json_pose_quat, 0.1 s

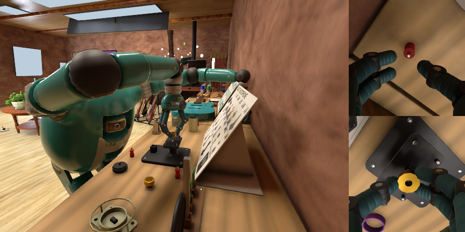R 416 21 105, 0 -1 -100, -52 -85 0, 17, tips 0 -17 145, 12 17 146, -12 17 146. L 604 446 68, 5 6 -100, -62 -78 -7, 24, tips 0 21 146, 12 -20 147, -12 -21 146. Base. Camera 710 -503 328, -47 85 -26, 88 48 -1
{"right": {"position": [0.416, 0.021, 0.105], "rotation": [0.003, 0.962, -0.272, 0.003], "gripper": 0.017, "thumb": [0.000, -0.017, 0.145], "index": [0.012, 0.017, 0.146], "middle": [-0.012, 0.017, 0.146]}, "left": {"position": [0.604, 0.446, 0.068], "rotation": [0.035, -0.943, 0.332, -0.013], "gripper": 0.024, "thumb": [0.000, 0.021, 0.146], "index": [0.012, -0.020, 0.147], "middle": [-0.012, -0.021, 0.146]}, "base": [0.000, 0.000, 0.000]}

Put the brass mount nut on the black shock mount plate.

{"right": {"position": [0.416, 0.021, 0.098], "rotation": [0.006, 0.962, -0.272, 0.006], "gripper": 0.002, "thumb": [0.000, -0.010, 0.142], "index": [0.012, 0.012, 0.144], "middle": [-0.012, 0.011, 0.144]}, "left": {"gripper": 0.025}}
